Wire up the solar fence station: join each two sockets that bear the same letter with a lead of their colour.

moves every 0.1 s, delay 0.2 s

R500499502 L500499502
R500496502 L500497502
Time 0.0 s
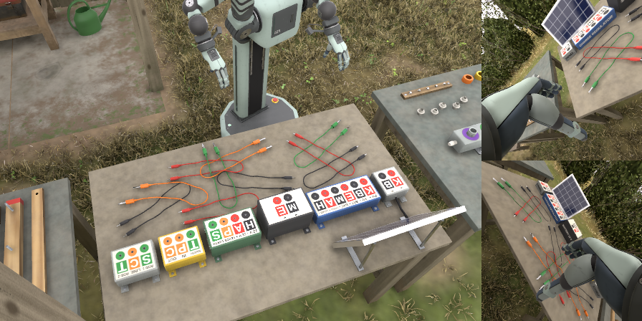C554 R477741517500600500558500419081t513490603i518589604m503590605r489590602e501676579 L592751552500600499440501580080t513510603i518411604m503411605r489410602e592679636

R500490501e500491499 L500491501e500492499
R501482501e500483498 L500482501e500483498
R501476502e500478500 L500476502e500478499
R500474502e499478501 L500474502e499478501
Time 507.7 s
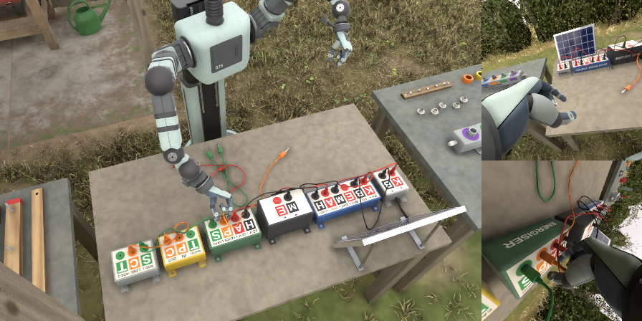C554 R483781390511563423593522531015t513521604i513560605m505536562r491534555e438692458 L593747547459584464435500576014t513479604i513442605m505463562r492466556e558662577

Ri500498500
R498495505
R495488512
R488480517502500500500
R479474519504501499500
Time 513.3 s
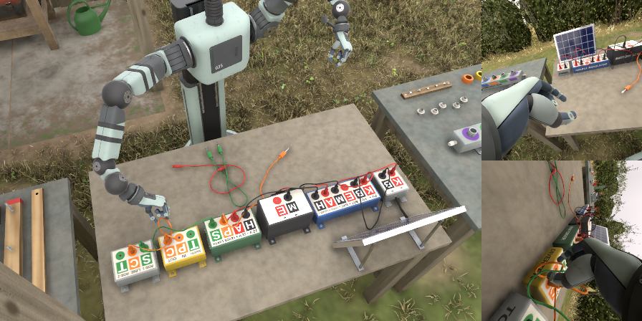C554 R430786391515588455595500532014t513521604i512558605m505536562r491534556e402707458 L592747547459584465435500576014t513479604i513442605m505463562r492466556e558662577

R539494528512511504500
R541494531513512503500
R542495531514512503500
R541497530514512502500
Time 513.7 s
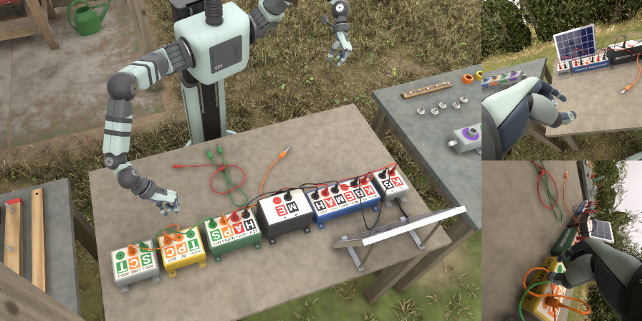C554 R443785400507594466598500520014t513521604i512558605m505536562r491534556e413693459 L592747547459584465435500576014t513479604i513442605m505463562r492466556e558662577

R541497530514512501500
R541497530515512501500
R541497530515511500500
R541498530514511499500
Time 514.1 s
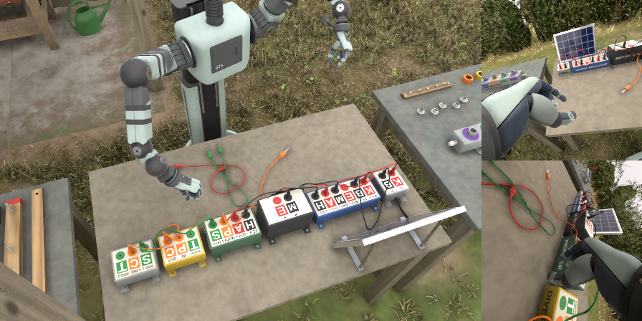C554 R461784413500599486600500501014t513521604i512558605m505536562r491534556e424685462 L592747547459584465435500576014t513479604i513442605m505463562r492466556e558662577

R541499530514512498500
R540500530514512498500e512500499
R539501530514512498500
R539501530514512497500
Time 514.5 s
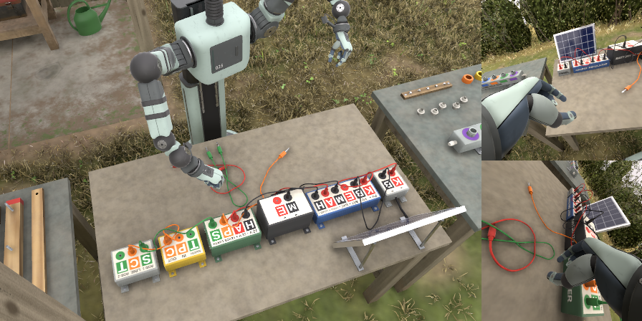C554 R479783427501600508599500484014t513521604i512558605m505536562r491534556e430683462 L593747547459584465435500576014t513479604i513442605m505463562r492466556e558662577

R540502530514512496500
R540503530514512495500
R539503530513512494500
R539504530513512494500
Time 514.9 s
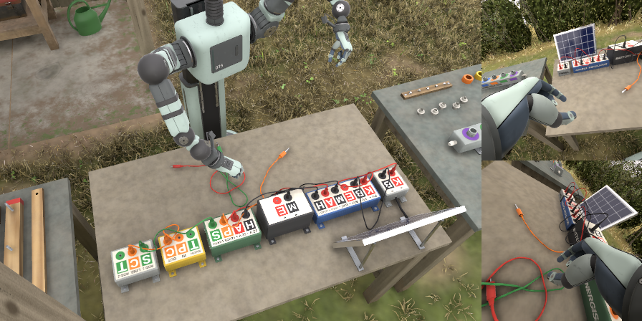C554 R497784440509596528594500467014t513521604i512558605m505536562r491534556e436686461 L593747547459584464435500576014t513479604i513442605m505463562r492466556e558662577

R538507530513512494500
R538509530513512493500
R537511531512512492500
R536513530511512492500
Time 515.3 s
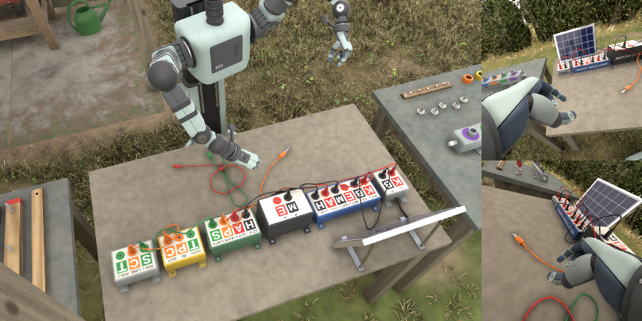C554 R515787453524587543587501450014t513521604i512558605m505536562r491534556e443692458 L593747547459584464435500576014t513479604i513442605m505463562r492466556e558662577

R534518529511512491500
R531523526510511491500
R522525519507508494500
R513523512503504497500
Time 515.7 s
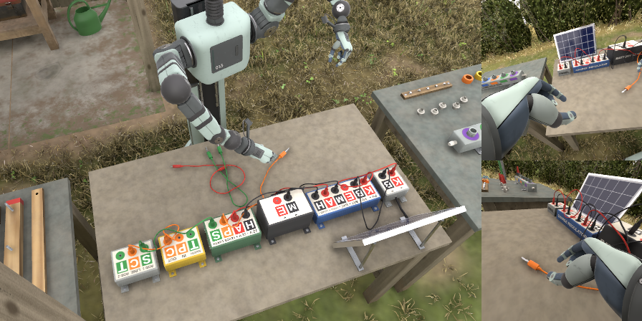C554 R531793466542575551577500436014t513521604i512558605m505536562r491534556e452705455 L593747548459584464435500576014t513479604i513442605m505463562r492466556e558662577

R505513506
R500504502
hold
hold
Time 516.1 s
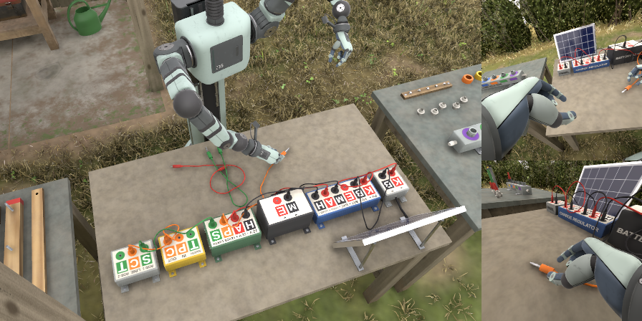C554 R537801470548571552573500432014t513521604i512558605m505536562r491534556e456713455 L593747547459584465435500576014t513479604i513442605m505463562r492466556e558662577

hold
hold
R499499499
R498500499
R498500499
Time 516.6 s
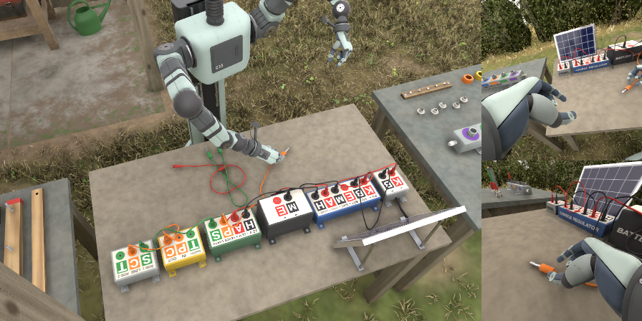C554 R537801470548571552574500432014t513521604i512558605m505536562r491534556e456713454 L593747547459584464435500576014t513479604i513442605m505463562r492466556e558662577

hold
hold
R502504503t500498500i500502500
R505508506
R506510506
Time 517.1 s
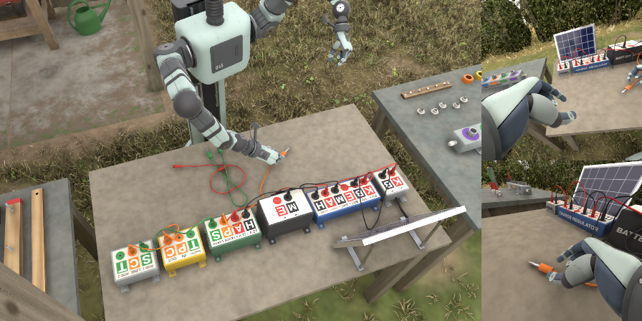C554 R537802470548571552573500432014t513520604i512558605m505536562r491534556e457714454 L593747547459584464435500576014t513479604i513442605m505463562r492466556e558662577

R505509505
R504508504
R503507504
R501507503
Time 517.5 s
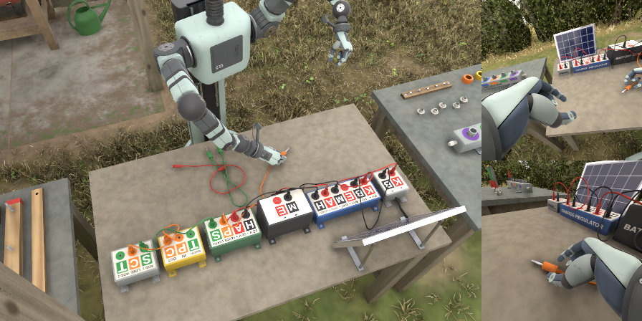C554 R539806472548571552574500432017t513519604i513560605m505536562r491534556e460718455 L593747547459584464435500576014t513479604i513442605m505463562r492466556e558662577

R500506501
R500503500
R499503501
hold
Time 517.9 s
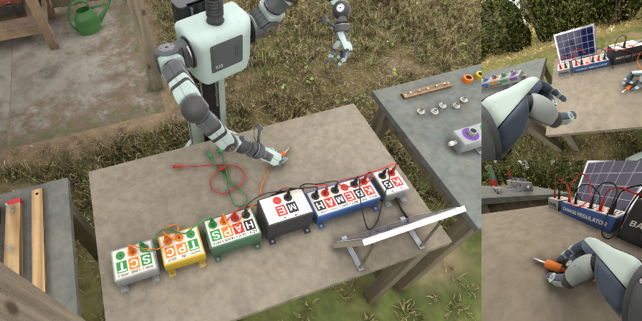C554 R541808472548571552573499432017t513518604i513559605m505536562r491534556e461720455 L593747548459584464435500576014t513479604i513442605m505463562r492466556e558662577

Ri500502500
Rt499502500i499500500
R496501502500500499500t499505500i500496500
R495500503499500498500
R495501502t499505500i500496500
